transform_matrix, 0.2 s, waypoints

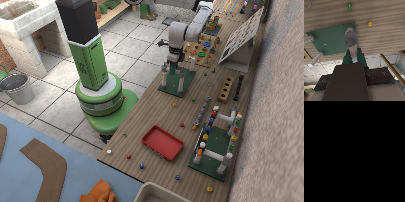R 641 -162 161, 0 0 -100, 0 -100 0, 20. Base. Camera 895 -963 837, -29 61 -74, 90 43 1
matrix: 1.000 -0.004 -0.004 0.641 -0.004 -1.000 0.005 -0.162 -0.004 -0.005 -1.000 0.161; gripper: 0.020
base: 0.000 0.000 0.000

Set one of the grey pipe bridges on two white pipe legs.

matrix: 1.000 -0.011 -0.008 0.640 -0.011 -1.000 0.012 -0.151 -0.008 -0.012 -1.000 0.148; gripper: 0.014
